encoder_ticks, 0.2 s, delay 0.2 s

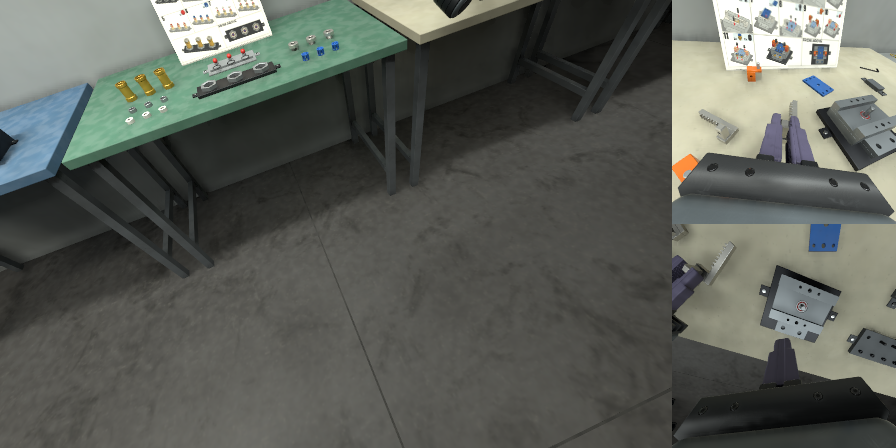R joints 112 44 -118 97 -76 14 -70, 515 -294 1021, 0 0 -100, 51 -86 0, 0. L joints 30 11 -69 96 26 -49 -152, 552 -112 933, 82 -38 -43, -42 -91 0, 12. Torso joints 436. Base. Camera -649 905 1301, 61 -7 -79, -33 -93 -17
3327,2550,700,3147,1187,2211,1250,0,2388,2173,1259,3142,2341,1487,317,12,436,0,0,2048

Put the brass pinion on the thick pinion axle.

3327,2550,700,3147,1187,2212,1250,0,2437,2183,1267,3210,2315,1399,339,0,436,0,0,2048
